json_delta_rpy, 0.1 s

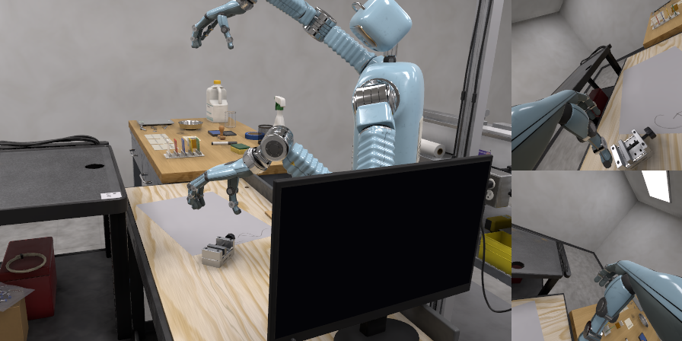R 591 62 553, 0 0 -100, 100 0 0, 108, tips 16 23 126, 25 155 127, 7 155 127, -11 156 122, -28 156 103. L 350 461 158, 0 0 -100, -100 -2 0, 89, tips 16 -36 127, 25 -141 127, 6 -142 127, -11 -142 122, -28 -144 106. Camera -169 1415 562, 39 -88 -27, -91 -41 3

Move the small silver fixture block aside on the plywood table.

{"left": {"position": {"x": 1.2, "y": -2.4, "z": -18.9}, "rotation": {"roll": -0.3, "pitch": -0.1, "yaw": -0.3}}}
